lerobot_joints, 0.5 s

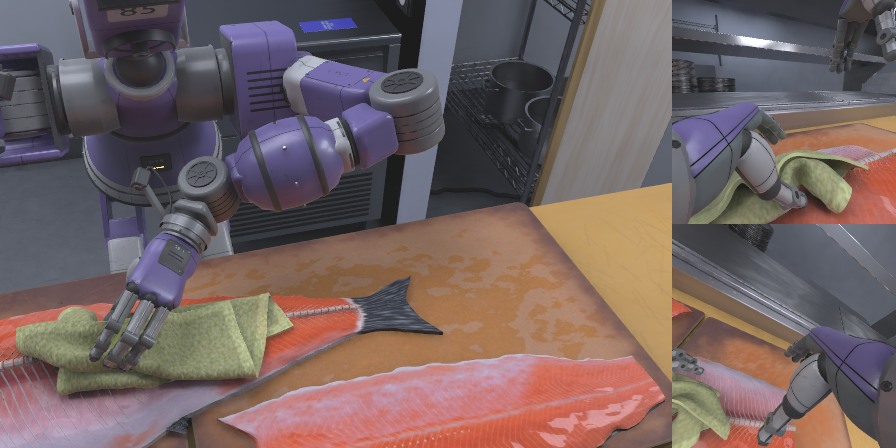R joints 153 50 -79 102 -98 103 -119, 524 -215 234, 0 0 -100, 97 -23 0, 96, tips 15 -12 123, 21 106 124, 4 106 125, -13 107 122. L joints -39 146 73 128 19 -52 133, 514 -87 93, 26 -67 -69, -91 7 -42, 79, tips 15 2 124, 21 -92 126, 4 -93 125, -13 -91 122. Torso joints 318. Camera 1068 3 725, -71 24 -66, 29 96 4
{"right_j1.pos": 153.0, "right_j2.pos": 49.7, "right_j3.pos": -78.6, "right_j4.pos": 101.8, "right_j5.pos": -98.1, "right_j6.pos": 102.9, "right_j7.pos": -118.8, "right_grip.pos": 100, "right_thumb_x.pos": 15.0, "right_thumb_y.pos": -12.0, "right_thumb_z.pos": 123.1, "right_index_x.pos": 21.1, "right_index_y.pos": 105.6, "right_index_z.pos": 124.2, "right_middle_x.pos": 4.0, "right_middle_y.pos": 106.3, "right_middle_z.pos": 125.3, "right_ring_x.pos": -12.5, "right_ring_y.pos": 106.7, "right_ring_z.pos": 121.6, "left_j1.pos": -38.9, "left_j2.pos": 146.3, "left_j3.pos": 73.0, "left_j4.pos": 128.0, "left_j5.pos": 18.6, "left_j6.pos": -51.7, "left_j7.pos": 133.0, "left_grip.pos": 82, "left_thumb_x.pos": 15.2, "left_thumb_y.pos": 1.7, "left_thumb_z.pos": 124.1, "left_index_x.pos": 20.8, "left_index_y.pos": -92.2, "left_index_z.pos": 125.5, "left_middle_x.pos": 3.8, "left_middle_y.pos": -92.6, "left_middle_z.pos": 125.1, "left_ring_x.pos": -13.1, "left_ring_y.pos": -91.1, "left_ring_z.pos": 122.1, "t1.pos": 317.8}

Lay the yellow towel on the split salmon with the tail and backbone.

{"right_j1.pos": 153.0, "right_j2.pos": 49.7, "right_j3.pos": -78.6, "right_j4.pos": 101.9, "right_j5.pos": -98.1, "right_j6.pos": 102.9, "right_j7.pos": -118.7, "right_grip.pos": 100, "right_thumb_x.pos": 14.9, "right_thumb_y.pos": -12.0, "right_thumb_z.pos": 123.1, "right_index_x.pos": 21.1, "right_index_y.pos": 105.6, "right_index_z.pos": 124.3, "right_middle_x.pos": 3.9, "right_middle_y.pos": 106.3, "right_middle_z.pos": 125.3, "right_ring_x.pos": -12.6, "right_ring_y.pos": 106.7, "right_ring_z.pos": 121.6, "left_j1.pos": -35.3, "left_j2.pos": 144.3, "left_j3.pos": 73.5, "left_j4.pos": 129.4, "left_j5.pos": 22.7, "left_j6.pos": -50.6, "left_j7.pos": 131.7, "left_grip.pos": 82, "left_thumb_x.pos": 15.1, "left_thumb_y.pos": -0.3, "left_thumb_z.pos": 124.2, "left_index_x.pos": 20.9, "left_index_y.pos": -93.2, "left_index_z.pos": 124.7, "left_middle_x.pos": 4.1, "left_middle_y.pos": -94.1, "left_middle_z.pos": 124.7, "left_ring_x.pos": -12.9, "left_ring_y.pos": -94.0, "left_ring_z.pos": 122.0, "t1.pos": 317.8}
